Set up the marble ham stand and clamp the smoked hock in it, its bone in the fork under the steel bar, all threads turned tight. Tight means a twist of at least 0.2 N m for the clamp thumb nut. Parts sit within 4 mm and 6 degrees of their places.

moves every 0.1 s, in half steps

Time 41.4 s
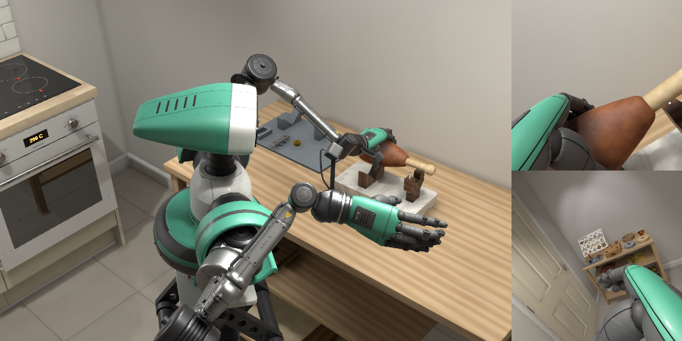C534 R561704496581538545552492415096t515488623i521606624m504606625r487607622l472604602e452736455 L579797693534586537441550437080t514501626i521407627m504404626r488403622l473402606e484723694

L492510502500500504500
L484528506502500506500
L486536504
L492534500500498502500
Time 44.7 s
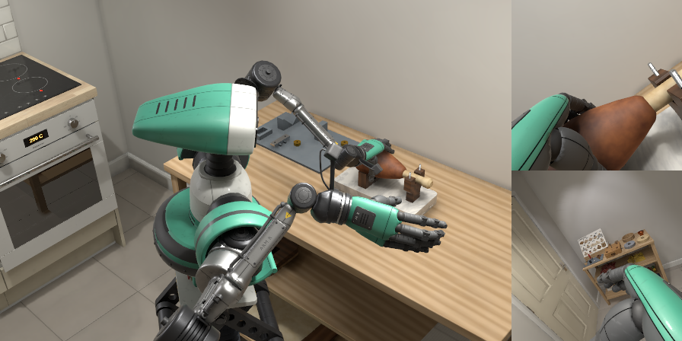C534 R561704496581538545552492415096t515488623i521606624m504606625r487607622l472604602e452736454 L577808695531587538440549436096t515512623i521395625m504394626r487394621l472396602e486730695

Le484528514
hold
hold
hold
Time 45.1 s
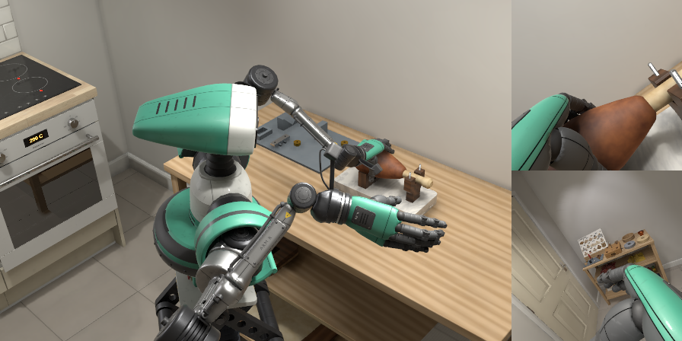C534 R561704496581538545552492415096t515488623i521606624m504606625r487607622l472604602e452736454 L577808695531587538440549436096t515512623i521395625m504394626r487394621l472396602e484734697

hold
hold
L492480492
L486458484e490470498
L484440480e486446494
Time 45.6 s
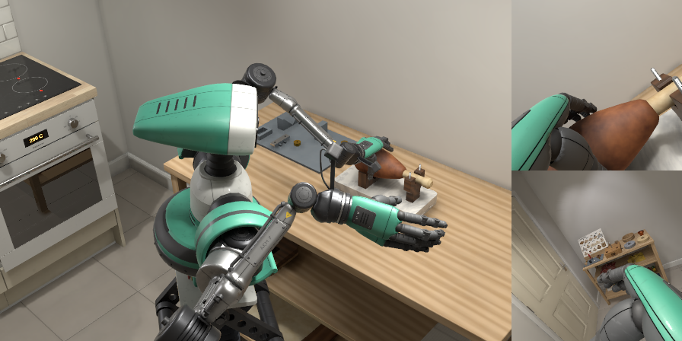C534 R561704496581538545552492415096t515488623i521606624m504606625r487607622l472604602e452736454 L575804693531587538440549436096t515512623i521395625m504394626r487394621l472396602e482731697

L480430484t500499500i500501500m500502499r500501500l500501501e474450498
L466442510498500504500e446478515
L453462541494500506500t500499501m500501500
L441490565492500508500i500497499
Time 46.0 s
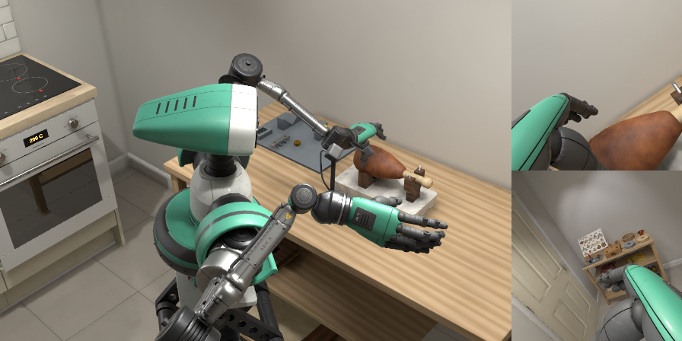C534 R561704496581538545552492415096t515488623i521606624m504606625r487607622l472604602e452736454 L568792695529589536439546435096t515511623i521400626m504395625r487395621l472397603e471725700

L435512577490502508500
L433522581490502508500
L433524579490500508500
L433524577490500510500e392640487
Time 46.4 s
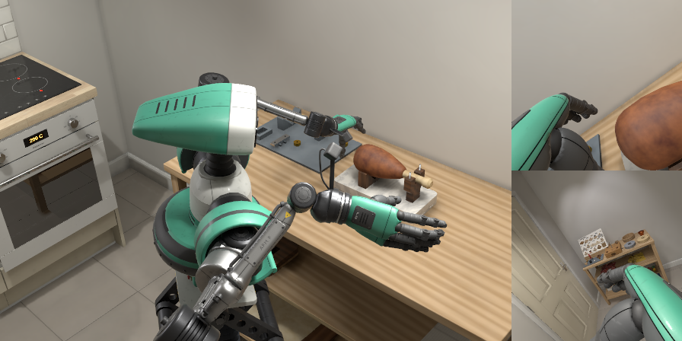C534 R561704496581538545552492415096t515488623i521606624m504606625r487607622l472604602e452736455 L554796712524593528436537433096t515511624i521398626m504395626r487395621l472397603e445745705

L431524577490500510500e412628469
L429526581490500510500e423594463
L431522581492500508500e440560465
L429524581492500508500e452540469
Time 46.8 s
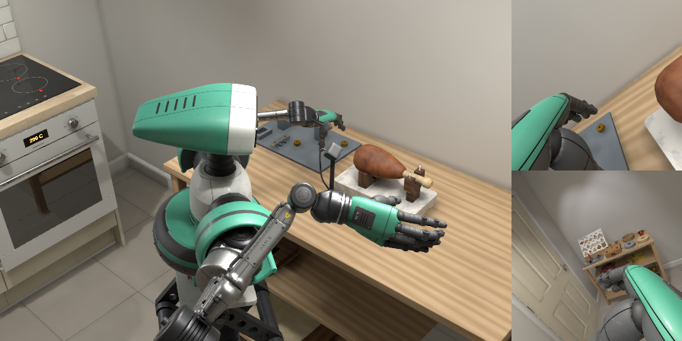C534 R561704496581538545552492415096t515488623i521606624m504606625r487607622l472604602e452736454 L539801728518596521433527431096t515511623i521398626m504395626r487395621l472397603e428767698

L431522579490500508500
L433524579490500510500
L433524579490502510500
L433522579490502510500
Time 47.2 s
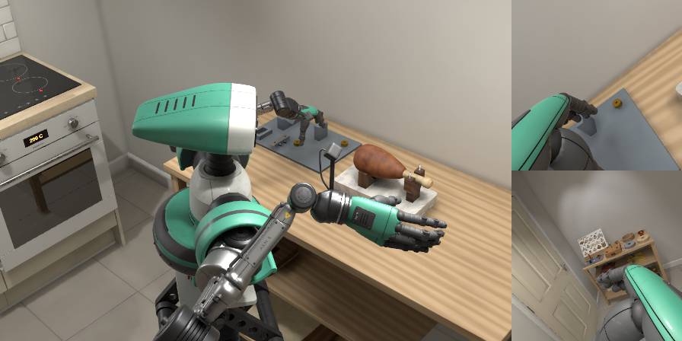C534 R561704496581538545552492415096t515488623i521606624m504606625r487607622l472604602e451736454 L523807745511599513431517430096t515511623i521398626m504395626r487395621l472397603e421771694

L433522579492500508500e490494498
L433522579492500508500
L433522577490500510500
L437520573490500510500
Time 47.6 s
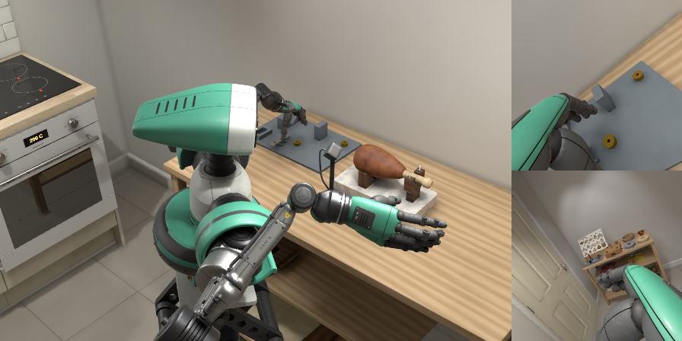C534 R560704496581538545552492415096t515488623i521606624m504606625r487607622l472604602e452736454 L508812762505600505430507429096t515511623i521398626m504395626r487395621l472397603e420770694

L443518569492500508500
L455514555494500506500
L468510536
L484506518500500502500
